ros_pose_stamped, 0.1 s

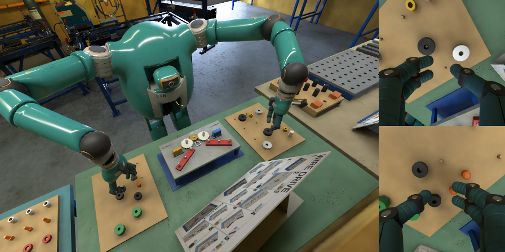R 445 -312 66, -1 0 -100, -69 72 1, 29, tips 0 -24 145, 12 22 147, -12 22 147. L 514 302 101, -2 0 -100, 77 -64 -1, 24, tips 0 21 145, 12 -20 147, -12 -20 146. Base. Camera 809 -193 650, -62 26 -74, 46 89 -7
right_pose: {position: {x: 0.4451, y: -0.3115, z: 0.0661}, orientation: {x: 0.373, y: -0.928, z: -0.002, w: 0.002}}
right_gripper: {position: 0.0287}
right_thumb: {thumb_x: 0.0000, thumb_y: -0.0235, thumb_z: 0.1454}
right_index: {index_x: 0.0115, index_y: 0.0224, index_z: 0.1466}
right_middle: {middle_x: -0.0115, middle_y: 0.0222, middle_z: 0.1466}
left_pose: {position: {x: 0.5139, y: 0.3018, z: 0.1005}, orientation: {x: -0.905, y: -0.425, z: 0.008, w: 0.003}}
left_gripper: {position: 0.0239}
left_thumb: {thumb_x: 0.0000, thumb_y: 0.0209, thumb_z: 0.1454}
left_index: {index_x: 0.0115, index_y: -0.0202, index_z: 0.1470}
left_middle: {middle_x: -0.0115, middle_y: -0.0199, middle_z: 0.1464}
base: {forward: 0.0000, left: 0.0000, turn_left: 0.000}

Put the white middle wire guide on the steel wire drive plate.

right_pose: {position: {x: 0.4451, y: -0.3115, z: 0.0657}, orientation: {x: 0.373, y: -0.928, z: -0.002, w: 0.002}}
right_gripper: {position: 0.0289}
right_thumb: {thumb_x: 0.0000, thumb_y: -0.0236, thumb_z: 0.1454}
right_index: {index_x: 0.0115, index_y: 0.0219, index_z: 0.1466}
right_middle: {middle_x: -0.0115, middle_y: 0.0215, middle_z: 0.1466}
left_pose: {position: {x: 0.5343, y: 0.3495, z: 0.0891}, orientation: {x: -0.939, y: -0.344, z: 0.004, w: 0.001}}
left_gripper: {position: 0.0241}
left_thumb: {thumb_x: 0.0000, thumb_y: 0.0210, thumb_z: 0.1453}
left_index: {index_x: 0.0115, index_y: -0.0203, index_z: 0.1469}
left_middle: {middle_x: -0.0115, middle_y: -0.0192, middle_z: 0.1464}
